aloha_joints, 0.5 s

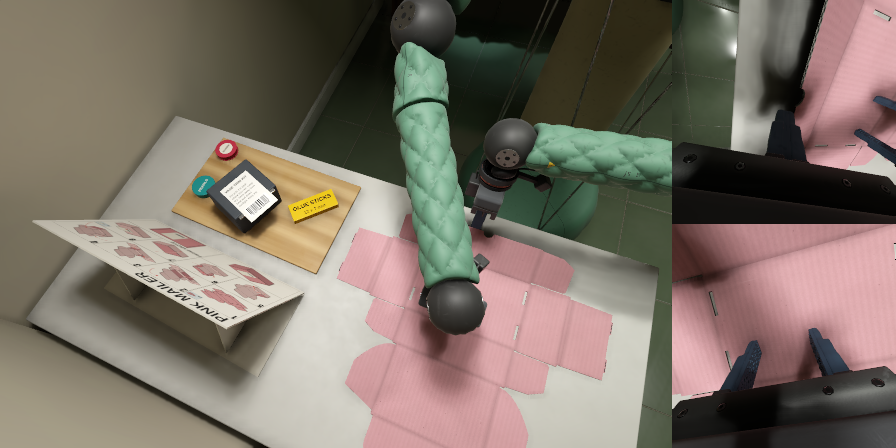R joints 48 11 -61 55 55 -97 28, 821 -51 817, -33 -5 -94, -15 99 0, 60. L joints 46 20 -84 97 32 -84 -3, 645 -76 848, 26 4 -97, 95 15 26, 0. Torso joints 930. Base. Camera 1110 -48 1671, -34 -31 -89, -54 84 -9
[0.799, 0.349, -1.472, 1.699, 0.561, -1.471, -0.049, 0.00, 0.833, 0.193, -1.068, 0.966, 0.965, -1.693, 0.494, 0.54, 0.930, 0.000, 0.000, 0.000]

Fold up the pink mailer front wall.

[0.836, 0.352, -1.531, 1.697, 0.301, -1.442, 0.029, 0.00, 0.827, 0.190, -1.071, 0.953, 0.963, -1.685, 0.492, 0.55, 0.929, 0.000, 0.000, 0.000]
